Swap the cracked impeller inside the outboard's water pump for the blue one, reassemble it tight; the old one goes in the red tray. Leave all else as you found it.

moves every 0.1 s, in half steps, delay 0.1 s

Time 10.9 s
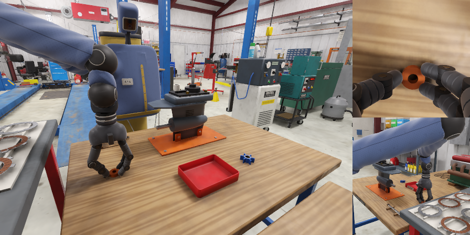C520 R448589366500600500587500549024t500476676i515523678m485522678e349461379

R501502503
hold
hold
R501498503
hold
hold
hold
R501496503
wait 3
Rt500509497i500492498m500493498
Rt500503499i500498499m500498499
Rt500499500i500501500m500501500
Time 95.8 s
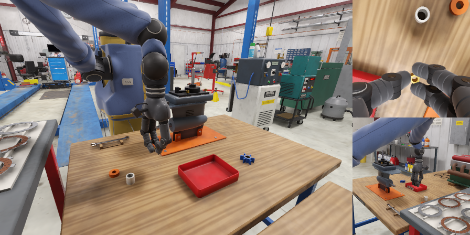C520 R485574370500600500432500574000t500488676i515510678m485510678e386446383

R501566503
R501546503
R501528503
R501516503
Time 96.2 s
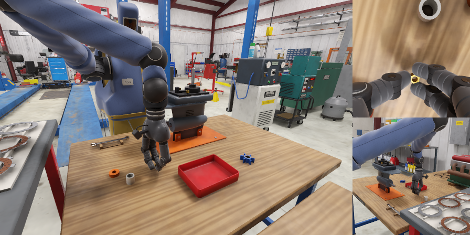C520 R486588370500600500433500574000t500488676i515510678m485510678e387455379

hold
hold
hold
R501502503
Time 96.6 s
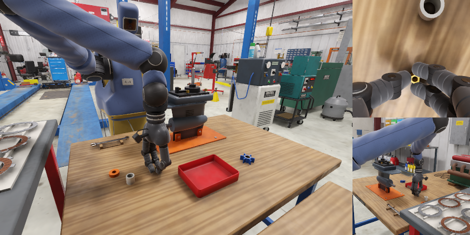C520 R486589370500600500433500574000t500489676i515510678m485510678e387455379

R501504503
hold
hold
R501498503
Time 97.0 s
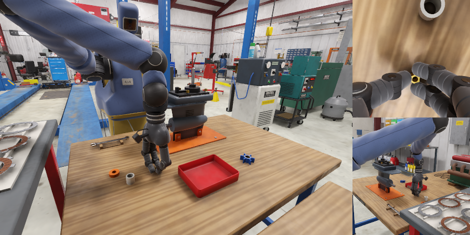C520 R486589370500600499433501574000t500489676i515510678m485510678e387456379

hold
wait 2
R501498503
hold
hold
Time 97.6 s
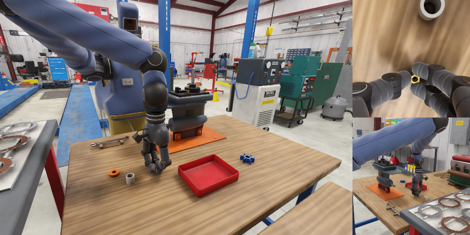C520 R486589370500600500433500574000t500489676i515510678m485510678e387455379

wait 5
Rt500502499
Rt500501500i500499500m500499500
Rt500499500i500501500m500501500
Rt500498500i500502500m500502500
Rt500496500i500503500m500503500
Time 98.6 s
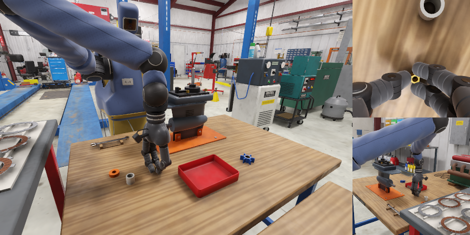C520 R486589370500600500433500574000t500488676i515511678m485510678e387455379

Rt500495500i500504500m500505500
Rt500494501i500506500m500506500
Rt500494501i500504500m500504500
Rt500494501
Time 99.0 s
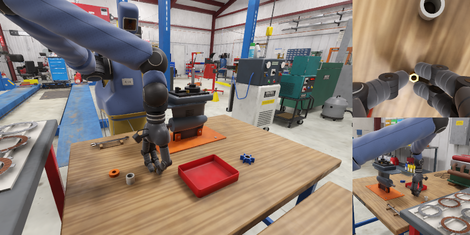C520 R486589370500600500433500574010t500484676i515516678m485516678e387455379

hold
R501496503
R499488502
R499474502t500499500
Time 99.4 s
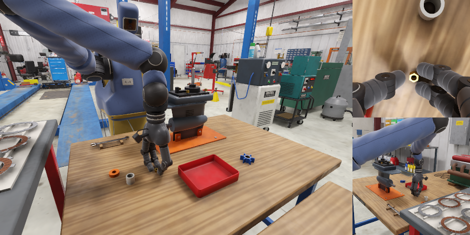C520 R486589370500600500433500574015t500479677i515517678m485517678e387455379

R501444503t500502500
R501416503
R502394505500504500500t500502500e485448526
R502386508502508501500e486444529
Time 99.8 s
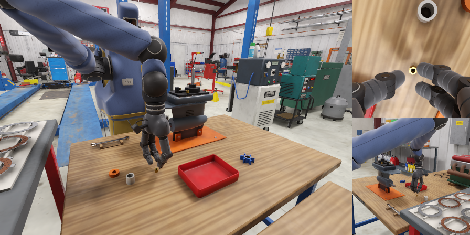C520 R486579370500600499432501574014t500480677i515517678m485517678e384450381

R506384515502510501500e489444531
R507386520500512500500e494448531
R510388531499512502500e497448533
R512390539499514502500e502450533
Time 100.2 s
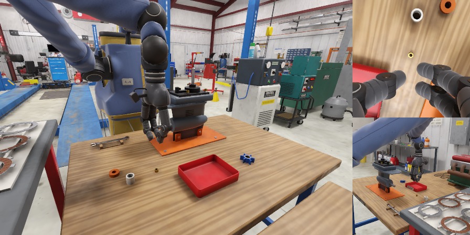C520 R486556373501600500438501578014t500481677i515517678m485517678e381438388

R516396548502514501500e505454532
R519402556502516501500e509442544
R520408566499516502500e516430557
R523414577499516502500e515438555
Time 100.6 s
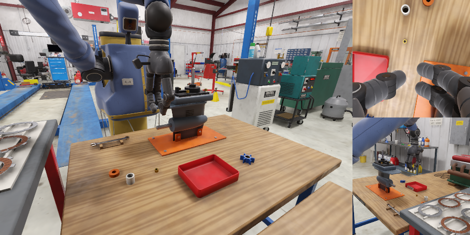C520 R490532384501600500448500585014t500481677i515517678m485517678e382422400

R525424585502516501500e517456539
R528434589502516501500e518456542
R531446596500516500500e522450551
R530458605500516500500e525460544
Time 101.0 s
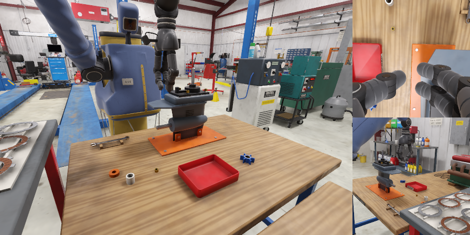C520 R495517401500600500458500591014t500481677i515517678m485517678e385411410

R533470608502514501500e528478527
R533482608502514501500e533492514
R534500607503512499500e537500507
R532512606503512499500
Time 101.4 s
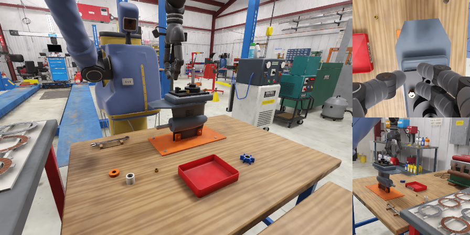C520 R500512421500600499467501594014t500481677i515517678m485517678e390407415

R527526591502510501500
R521536569500506500500
R513538542501504498500
R505534519
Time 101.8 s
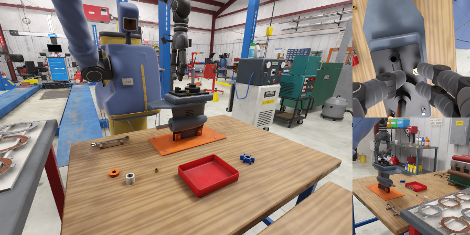C520 R506518440500600499474501596014t500481677i515517678m485517678e401409415

R502518505
R501506503
hold
hold
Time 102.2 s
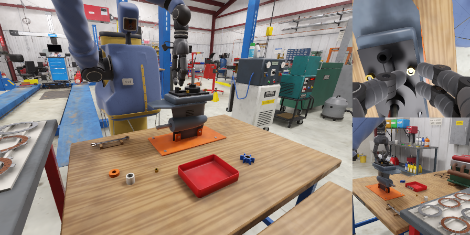C520 R507521441500600500474500597014t500481677i515517678m485517678e401411413

R500514500500506500500
R498528496500510500500
R498530496499508502500
R500520500
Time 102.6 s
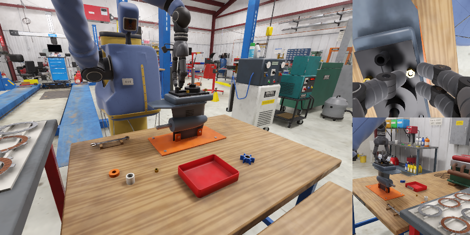C520 R507524441500600500478500598014t500481677i515517678m485517678e402413411

R502510505
hold
hold
Rt500498501
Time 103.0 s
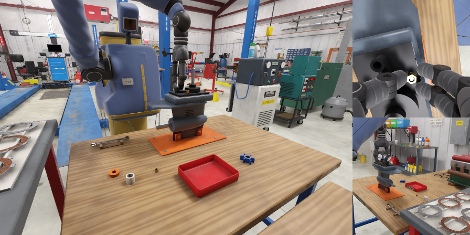C520 R506527441500600500479500598012t500483676i515517678m485517678e403414410

Rt500503501i500496500m500496500
R503498499t500504500i500495500
R501500498t500505500i500495500m500495500e497500498
Rt500499500i500495500m500495500e497500498
R501498503t500498500i500495500m500495500
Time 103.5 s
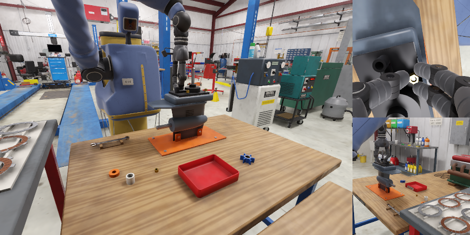C520 R506528440500600500479500598004t500486677i515512678m485513678e403414410

Ri500495500m500495500
Rt500502499i500500499m500499499
Rt500505499i500499499m500499499
R501496503501500498500
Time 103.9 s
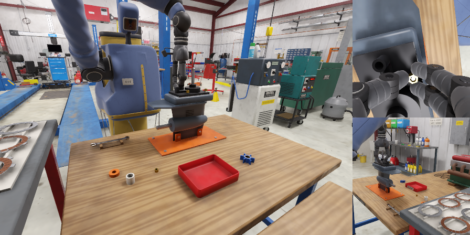C520 R507528440500600500479500598001t500486676i515509678m485510678e403414411

R501492503t500503499i500498499m500498499
R501484503t500503499m500497499
R501478503m500498499
R500470504
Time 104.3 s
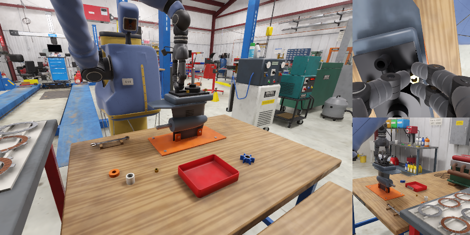C520 R507525440501600500479500598000t500487676i515509677m485510678e402413411

R501466503
R501474503
hold
hold
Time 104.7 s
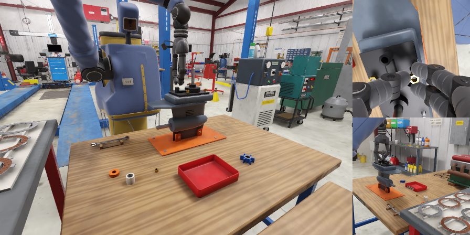C520 R506520440501600500479500598000t500488676i515509677m485510678e400411412

hold
R501476503e497488514
R501456503e490478522
R494448494
R486456480
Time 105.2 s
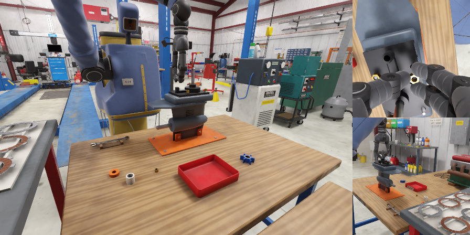C520 R507516440500600500479500598000t500488676i515509677m485510678e399409415

R469474453
R456494431
R445514418e442514476
R442526416e443518475
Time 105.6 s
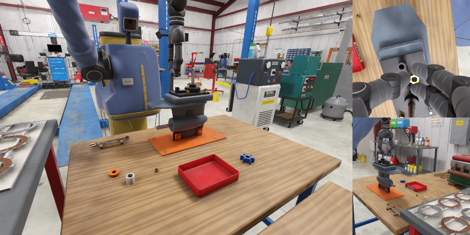C520 R499511428501600501479500598000t500488676i515509677m485510678e387408413

R443536417499500502500e448524470
R444544420e452530466
R448552422e455534465
R448558425e456538464
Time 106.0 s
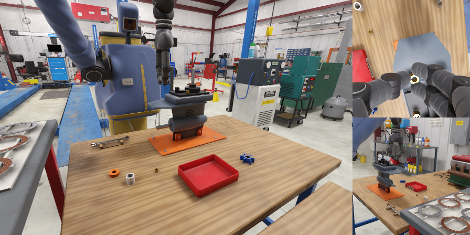C520 R487520411500600501479499598000t500488676i515509677m485510678e376414406

R451562429e461540464
R453566432e463542463
R456572436e468544463
R458578440e472546464
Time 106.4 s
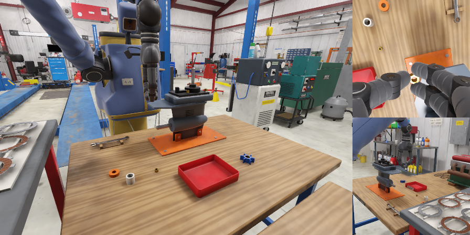C520 R478532397500600501479499598000t500488676i515509677m485510678e370420401

R463584444e476550461
R466590451e480554461
R471594458e486556460
R476596466e492558461
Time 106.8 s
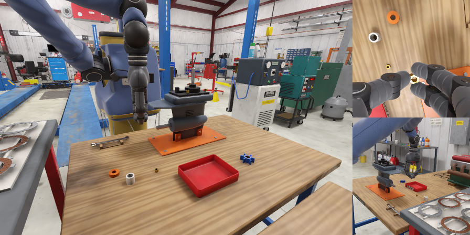C520 R470550384500600501479499598000t500488676i515509677m485510678e365430393

R482600476e498558462
R486604485
R492598493e502584453
R498586499e499586453
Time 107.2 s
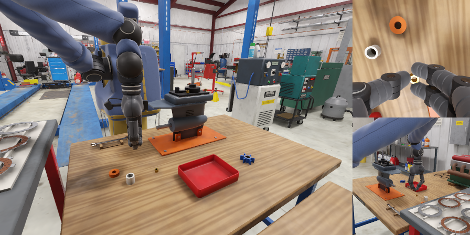C520 R465572378500600501479499598000t500488676i515509677m485510678e365442386

R500568500e503564467
R501548503e505538482
R501528503e503522490
R501516503
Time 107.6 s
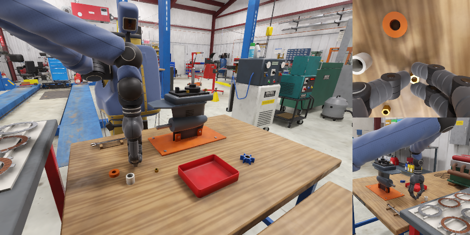C520 R465588377500600500479500598000t500488676i515509677m485510678e367456379

hold
hold
hold
Rt500501500i500499500m500499500
